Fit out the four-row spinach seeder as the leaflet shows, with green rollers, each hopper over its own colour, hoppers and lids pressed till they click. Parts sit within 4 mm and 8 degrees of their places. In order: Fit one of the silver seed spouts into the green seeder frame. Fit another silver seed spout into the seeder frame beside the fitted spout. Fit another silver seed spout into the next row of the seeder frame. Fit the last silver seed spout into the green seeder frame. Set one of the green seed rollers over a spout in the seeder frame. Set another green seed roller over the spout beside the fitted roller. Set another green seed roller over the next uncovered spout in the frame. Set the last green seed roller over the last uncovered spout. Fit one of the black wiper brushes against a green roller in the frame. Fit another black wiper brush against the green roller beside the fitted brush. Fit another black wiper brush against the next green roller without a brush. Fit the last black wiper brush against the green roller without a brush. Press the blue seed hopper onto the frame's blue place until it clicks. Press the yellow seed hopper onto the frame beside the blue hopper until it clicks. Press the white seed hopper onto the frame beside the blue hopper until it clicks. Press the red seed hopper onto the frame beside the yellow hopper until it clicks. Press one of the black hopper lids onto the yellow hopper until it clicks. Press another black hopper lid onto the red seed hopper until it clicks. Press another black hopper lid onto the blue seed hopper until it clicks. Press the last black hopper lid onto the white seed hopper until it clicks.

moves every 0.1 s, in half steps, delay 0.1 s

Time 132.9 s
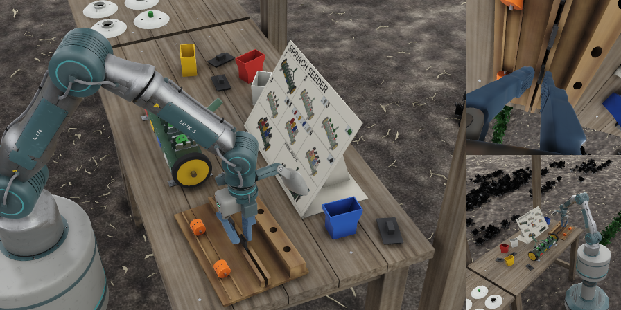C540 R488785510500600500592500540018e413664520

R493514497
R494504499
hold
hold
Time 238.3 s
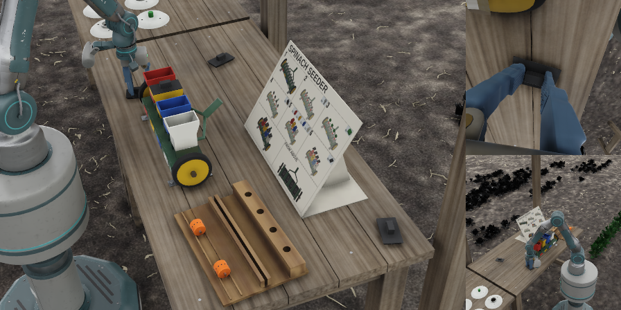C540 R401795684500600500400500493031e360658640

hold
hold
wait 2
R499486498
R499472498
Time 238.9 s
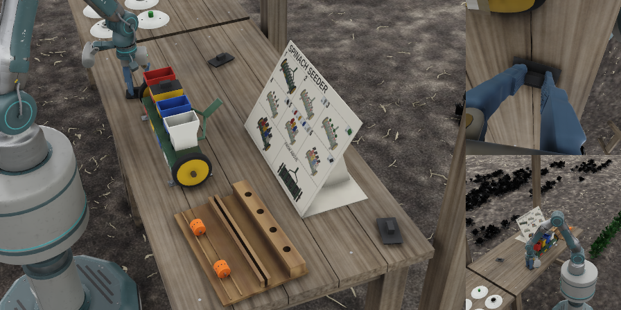C540 R401795684500600500400500493030e360658640

R499450498
R499432496
R510420483500496500500
R519416469500492500500
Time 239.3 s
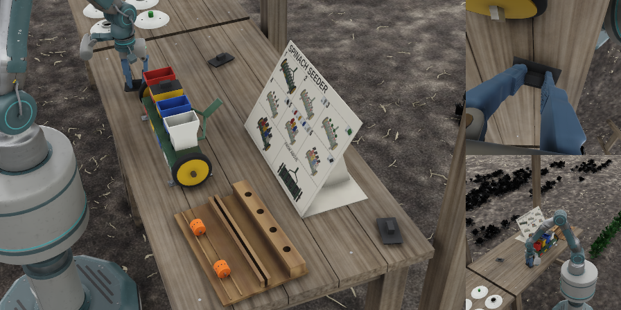C540 R401786684500600500400500493030e356654634

R524412458500492500500
R526410454500490500500
R527408456497490500500
R529410455497490500500
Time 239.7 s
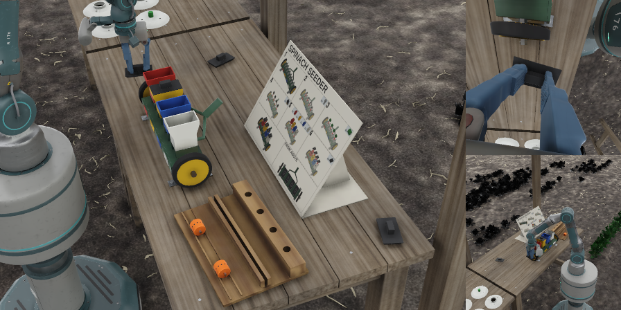C540 R406768676500600501401500486030e348650623

R533416447499488498500
R539426438499488498500
R544440427497490500500
R549454421497490500500
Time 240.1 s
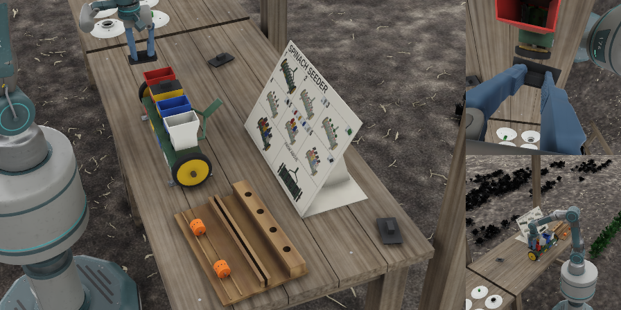C540 R413750665500600501403500478030e342647614

R550472422499490498500
R545488429499490498500
R532502448
R518512467497496500500
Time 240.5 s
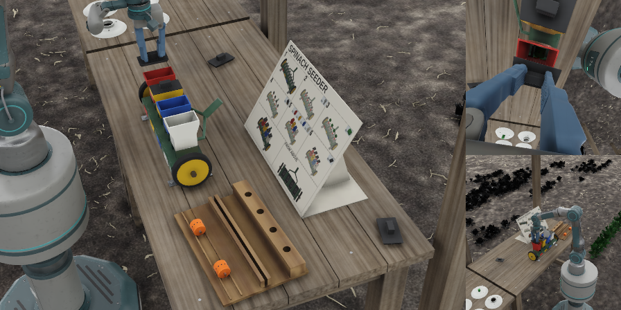C540 R423744649500600501404500470030e342647611

R507510485
hold
hold
hold
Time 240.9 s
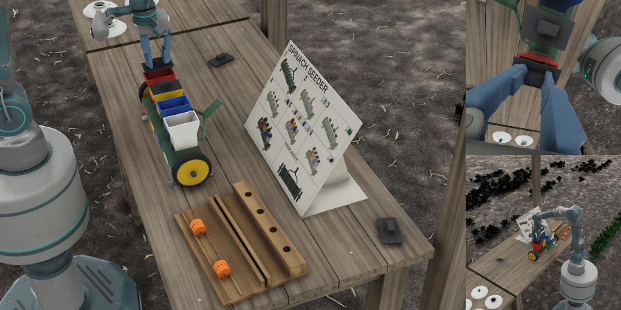C540 R425745645500600500405500469030e344647611

hold
hold
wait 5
R497508500
R497516500
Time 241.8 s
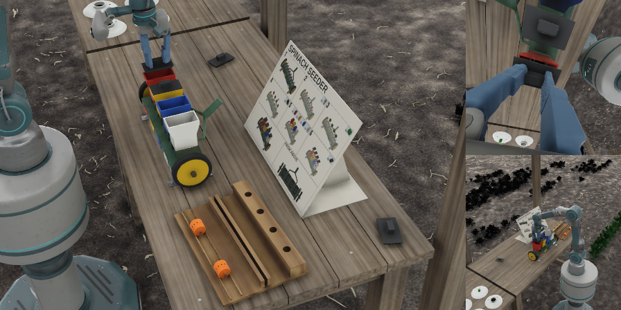C540 R425746645500600500405500469030e344647611

R498520501
R497520500
R497516500
R497512500
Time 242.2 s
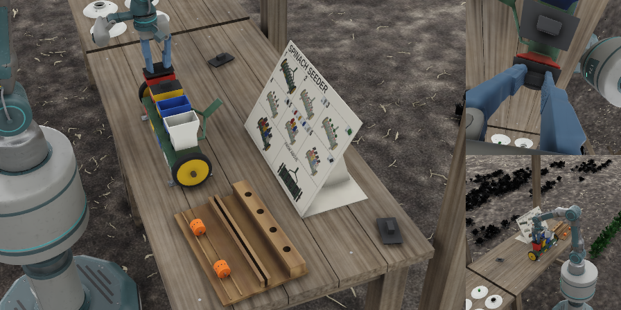C540 R425750645500600500405500469030e345648611

R499512498
R499514498
R497516500
R497518500
